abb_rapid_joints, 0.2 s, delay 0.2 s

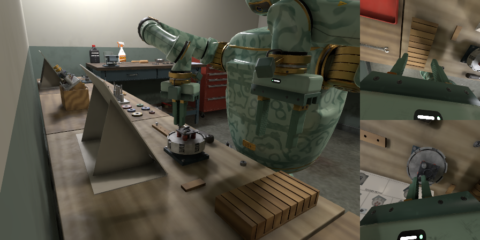R joints 123 27 -107 121 -103 88 -147, 404 -73 113, 0 1 -100, -51 86 1, 9. L joints 119 64 -89 132 146 -119 -71, 385 255 178, 1 0 -100, 0 -100 0, 60. Torso joints 238. Base. Camera 764 516 342, -50 -81 -31, -86 52 2
T_ROB_R: MoveAbsJ [122.9,26.5,-106.6,120.5,-103.4,88.1,-146.8], vmax, fine, tool0;
T_ROB_R: g_MoveTo 8.9;
T_ROB_L: MoveAbsJ [119.2,64.2,-89.0,131.6,146.4,-119.3,-71.0], vmax, fine, tool0;
T_ROB_L: g_MoveTo 60.1;
Set_torso [237.8];
Set_base [0.0,0.0,0.0];

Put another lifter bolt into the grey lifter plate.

T_ROB_R: MoveAbsJ [122.5,26.4,-106.9,120.5,-103.8,87.8,-146.5], vmax, fine, tool0;
T_ROB_R: g_MoveTo 0.0;
